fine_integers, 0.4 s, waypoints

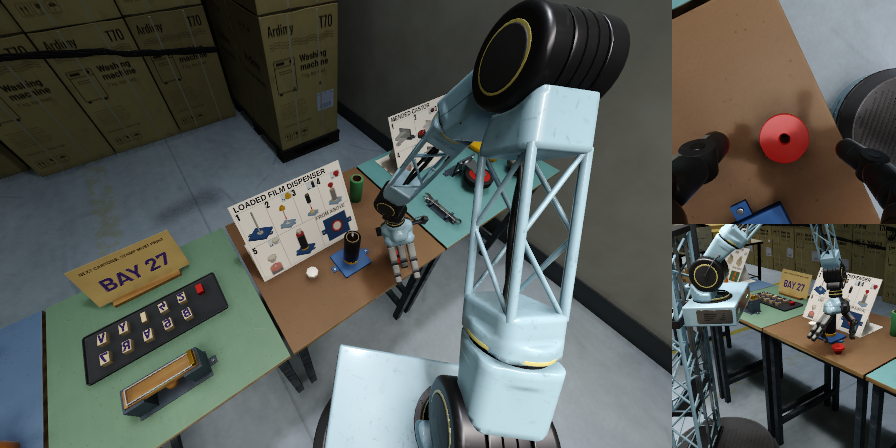R 581 77 882, 7 -25 -97, -97 -25 0, 99, tips 0 -63 176, 30 122 160, 0 59 178, -30 125 157. Camera 14 215 1709, 61 10 -79, 16 -99 0
58141,7746,88151,23522,-18137,3057,9883,0,-6272,17583,3034,12192,15953,0,5941,17822,-3034,12468,15704

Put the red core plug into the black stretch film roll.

58064,7737,87448,23498,-18124,3077,9192,0,-5770,17583,3034,12482,15675,0,5441,17822,-3034,12423,15725
